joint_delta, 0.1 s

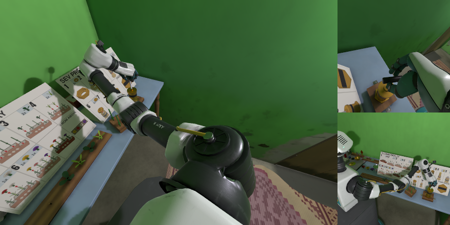R joints 59 11 55 -39 -109 107, 591 -453 205, 24 -22 -94, -56 -82 5, 22, tips 14 29 124, 23 65 125, 6 66 125, -10 40 61, -21 40 55. Torso joints 305. Base. Head -56 47. Camera 78 -52 624, 32 -57 -75, -83 -56 7

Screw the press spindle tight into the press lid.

R502500495498499504501t501499500i500502500m500498500r500501500l500501500 B500500500
